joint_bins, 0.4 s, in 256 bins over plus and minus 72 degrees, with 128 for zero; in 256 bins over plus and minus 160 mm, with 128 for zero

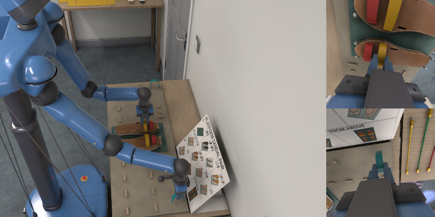R joints 23 42 47 0 -89 -25, 623 -440 103, 0 0 -100, 4 -100 0, 19. L joints -20 17 86 0 -103 -69, 514 59 93, 0 0 -100, -100 -2 0, 19. Torso joints 770. Base. Camera 378 -1263 1526, 13 70 -70, 99 -14 4

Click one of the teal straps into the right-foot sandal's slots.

125 101 178 128 105 92 0 128 128 129 128 126 128 83 128 128 128 128
